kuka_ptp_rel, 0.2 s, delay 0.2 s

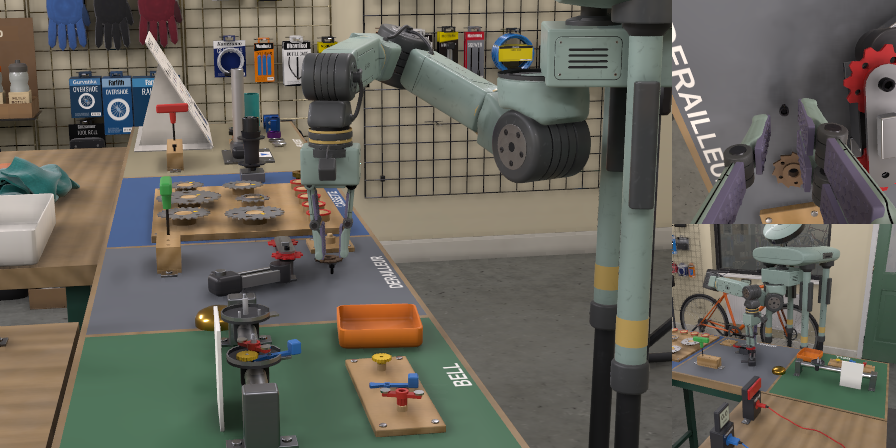R joints 53 106 -76 136 -69 88 -10, 529 101 43, 0 0 -100, 100 6 0, 21. Torso joints 610. Base. Camera 309 1680 452, 13 -96 -23, -99 -13 -1

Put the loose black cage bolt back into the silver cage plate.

PTP_REL {A1 -0.10, A2 -0.39, A3 -1.05, A4 0.41, A5 -1.03, A6 -0.54, A7 0.24}
GRIP(17.4)
